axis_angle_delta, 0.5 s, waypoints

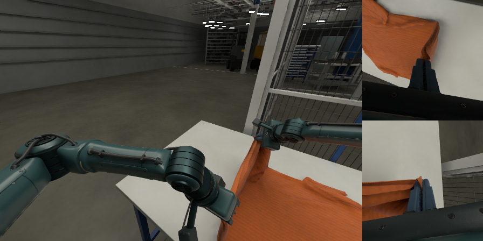R 651 -354 993, 75 1 -66, 63 -29 72, 3. L 324 -104 994, 13 -46 -88, 67 69 -26, 3. Base. Head 0 28. Camera 120 0 1365, 88 0 -47, 0 -100 0

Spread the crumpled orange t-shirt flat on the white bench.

right position: 1.3 1.8 -2.0; rotation: 0.64 0.41 -0.65 1.6; gripper: 0.1
left position: 1.4 1.8 -2.0; rotation: 0.24 0.97 -0.02 1.0; gripper: 0.0
base: 0.0 0.0 0.0
